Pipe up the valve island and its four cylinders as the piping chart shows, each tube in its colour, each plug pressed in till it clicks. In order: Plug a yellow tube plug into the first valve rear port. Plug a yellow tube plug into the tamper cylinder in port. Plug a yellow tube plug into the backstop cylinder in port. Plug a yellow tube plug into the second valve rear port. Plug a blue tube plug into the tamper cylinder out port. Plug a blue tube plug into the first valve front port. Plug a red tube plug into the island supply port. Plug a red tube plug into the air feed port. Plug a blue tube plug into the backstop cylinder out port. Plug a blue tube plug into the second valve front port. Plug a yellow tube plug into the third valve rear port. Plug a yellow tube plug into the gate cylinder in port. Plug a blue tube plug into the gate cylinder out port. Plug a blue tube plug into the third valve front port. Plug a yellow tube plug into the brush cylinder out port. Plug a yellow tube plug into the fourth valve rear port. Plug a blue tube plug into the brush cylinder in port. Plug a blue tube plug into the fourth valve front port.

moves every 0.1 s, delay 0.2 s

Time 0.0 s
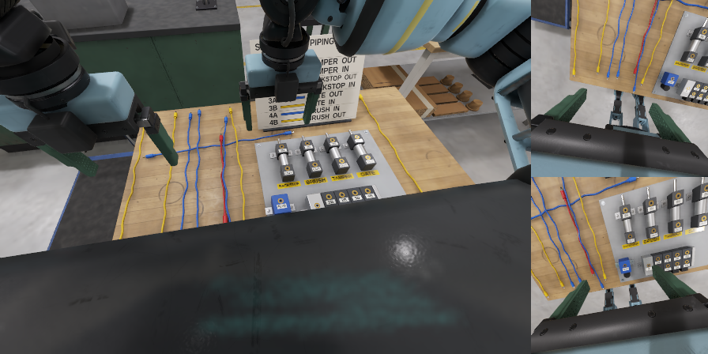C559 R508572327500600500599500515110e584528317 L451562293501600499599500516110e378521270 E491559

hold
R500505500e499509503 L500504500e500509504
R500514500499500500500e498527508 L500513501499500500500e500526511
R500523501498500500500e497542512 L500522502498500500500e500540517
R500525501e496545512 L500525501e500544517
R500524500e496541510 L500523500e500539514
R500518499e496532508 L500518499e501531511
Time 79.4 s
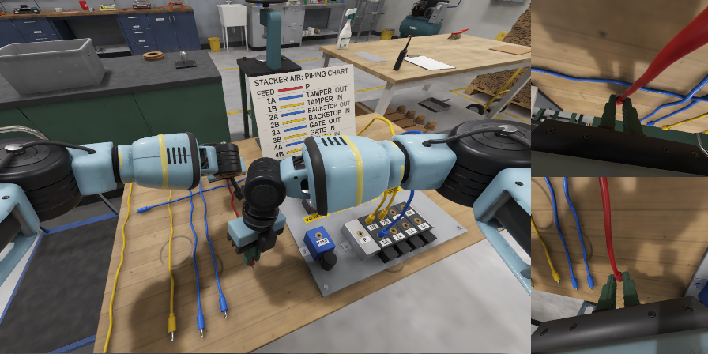C546 R493614294485596478581525553012e576544300 L467621368481581556405499468012e417550298 E500546

R515486507510499503500 L515491483486495495500
R516490508510499503500 L516496482485494494500
R516490509510499503500 L515496481484494494500
R517491509510499503500 L515496481485495493500
R516492509510500503500 L515495482487495493500
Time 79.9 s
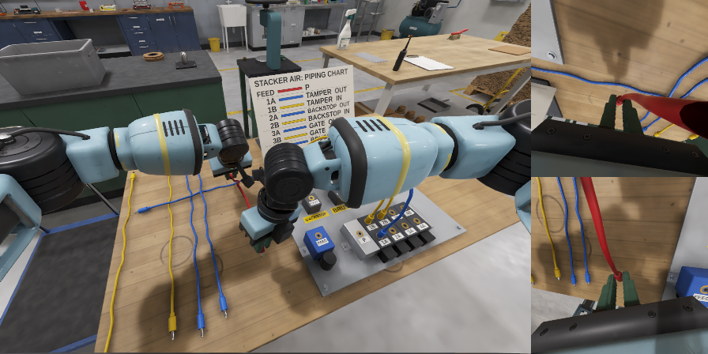C546 R500604299480598493579520558012e585536298 L474613360485593534409500460012e419547299 E500546

R514493509509500503500 L513496484488496494500
R512493508507499502500 L511496487490497495500e506498502
R509495506505500501500 L508497490492497496500
R505497503503500501500 L505498494
hold
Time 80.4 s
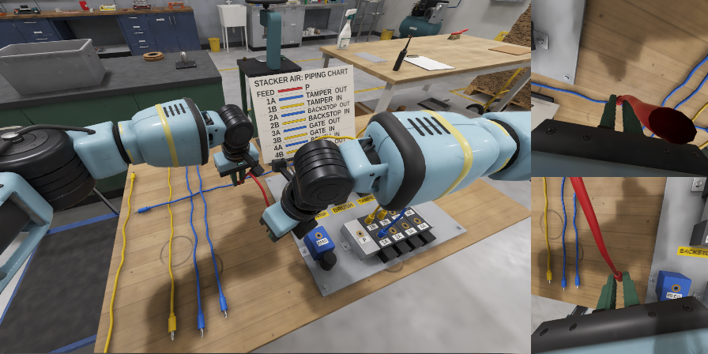C546 R507600303475596509577514562012e596533294 L481611351494599511412500453012e422547300 E500546

L500500500
hold
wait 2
B496498495
B486493481
B473488463
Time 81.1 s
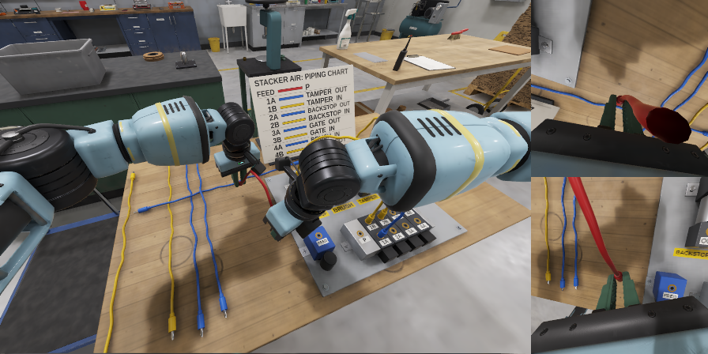C546 R508599304474596510577514562012e598533293 L482610350495599509412500452012e423546300 E500546

B464484452
B464484452
B473488463
R497501503 B487494482
hold
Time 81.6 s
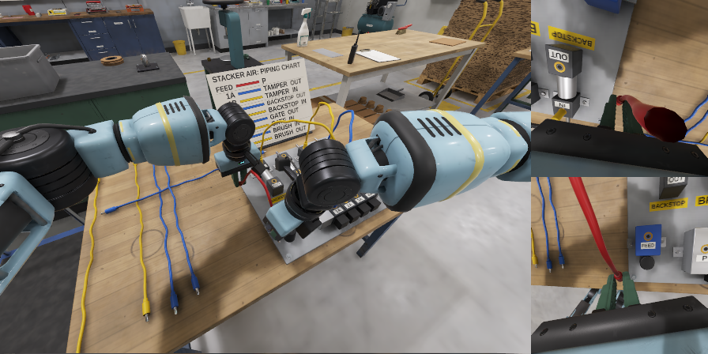C546 R508599304474596511577514562012e597533294 L482610350495599509412500452012e422547301 E500546

hold
hold
hold
hold
hold
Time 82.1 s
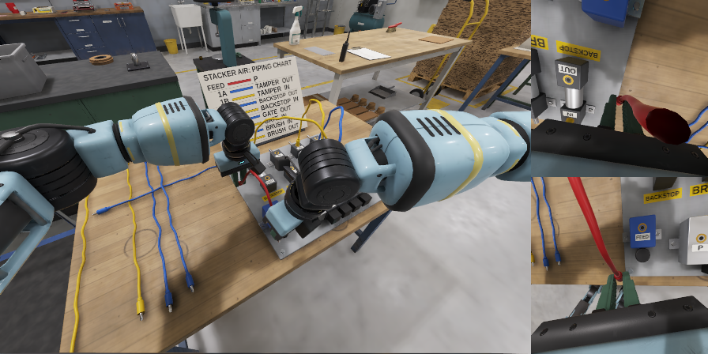C546 R508599304475596510577514562012e598532293 L482610350495600509412500452012e423546299 E500546

hold
hold
hold
hold
hold
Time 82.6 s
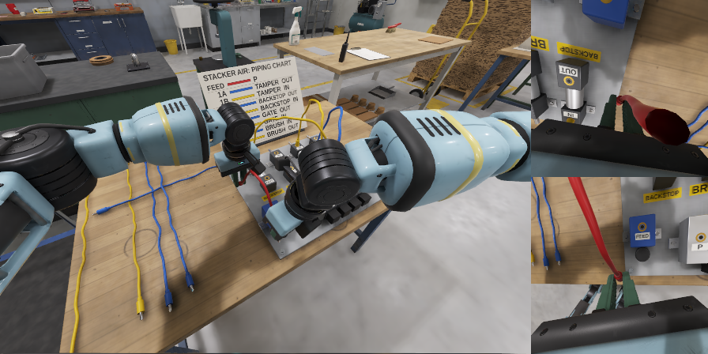C546 R508599304474596510577514562012e598533293 L482610350495599509412500452012e423546300 E500546

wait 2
R505498505502500501500 L505498495496499498500
R511497510505499502500 L510495489492497496500
R517496515508499503500 L514492485489496494500
R520496518509499504500 L516491482487495492500
R520496521509499505500 L517490481486494491500
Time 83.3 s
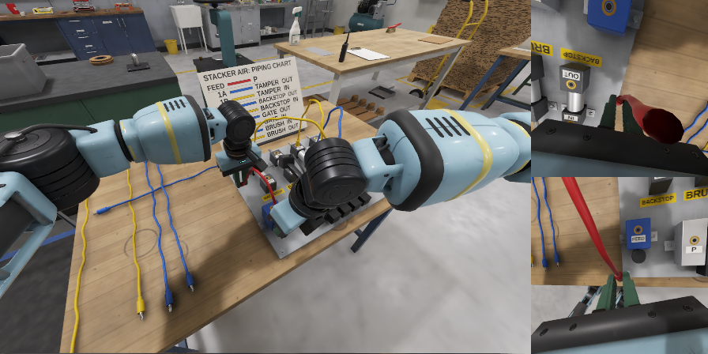C546 R511598306473595514577513563012e601533292 L484609348498600503413500450012e424547300 E500546

R520497522510499505500 L518489481486494491500
R519498522510499504500 L519488482486494490500
R519498523509499504500e522503484 L519487482486495490500
R518497524509499505500 L518485484487494489500
R516497523509499505500 L517485485487494489500
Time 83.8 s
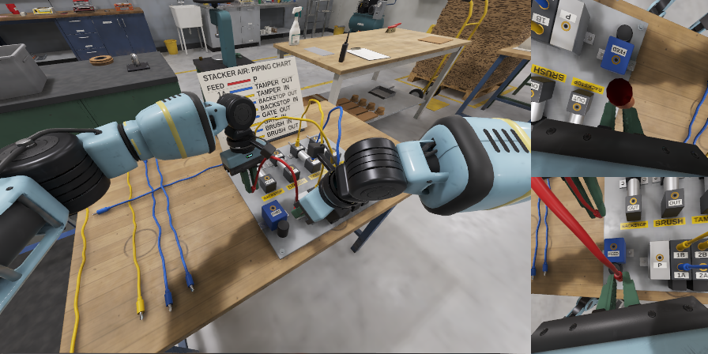C546 R521596316465589528575508566012e615535283 L493604339514597481419500442012e426550300 E500546

R515497522509499505500 L516486487487494489500
R514498522508498505500 L516487488488495490500
R511506518506498504500 L514496490490496491500e500508499
R509513515505499503500 L511505492492497492500
R506517509503500502500 L506512495494498495500
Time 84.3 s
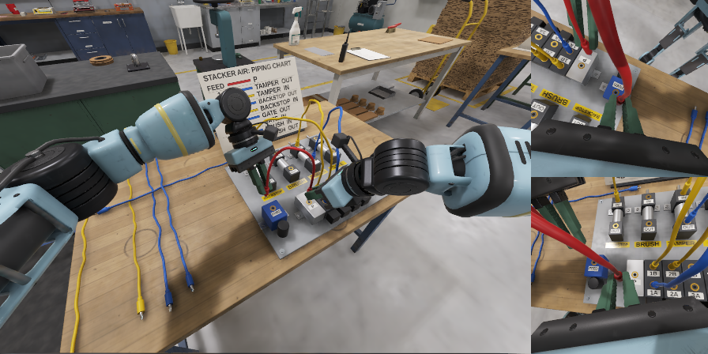C546 R531595330456579542572503569012e624539276 L503595330537583459426500433012e426554300 E500546

R502516504 L503514498
R500510501 L501509499
R500503500 L500503499500499500500
hold
hold
